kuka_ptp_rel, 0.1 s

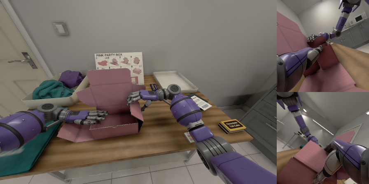R joints 69 19 -16 73 106 -84 -73, 542 -37 109, -1 71 -70, -3 70 71, 76, tips 15 -6 125, 20 89 126, 5 82 124, -13 91 122. L joints 85 48 -67 62 141 -77 -90, 513 191 13, -14 -49 -86, -10 87 -48, 27, tips 51 -105 74, 26 -139 102, 5 -153 102, -18 -145 97. Torso joints 368. Base. Camera 189 -13 464, 80 -11 -58, -13 -99 0

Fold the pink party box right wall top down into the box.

R: PTP_REL {A1 0.05, A2 0.26, A3 -0.24, A4 0.33, A5 -0.43, A6 0.04, A7 0.19}
R: GRIP(59.7)
R: SET_ring({ring_x 0.8, ring_y -1.0, ring_z -0.3})
L: GRIP(29.1)
